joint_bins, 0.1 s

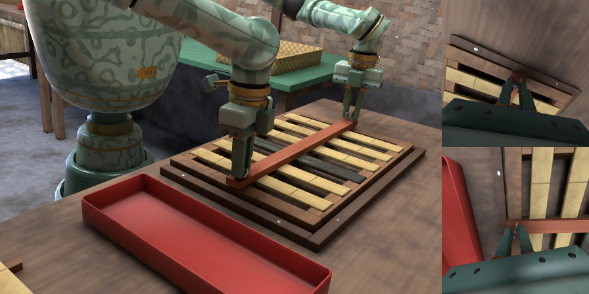R joints 95 21 -113 79 -110 77 -154, 534 -120 63, 0 -1 -100, -19 98 -1, 16. L joints 63 46 -61 81 101 -108 164, 536 331 65, -1 1 -100, 98 18 -1, 16. Torso joints 309. Base. Camera 919 -671 392, -57 72 -40, 77 64 7

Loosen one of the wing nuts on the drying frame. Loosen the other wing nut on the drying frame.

128 128 129 128 127 129 136 106 128 128 128 128 128 127 121 114 128 128 128 128
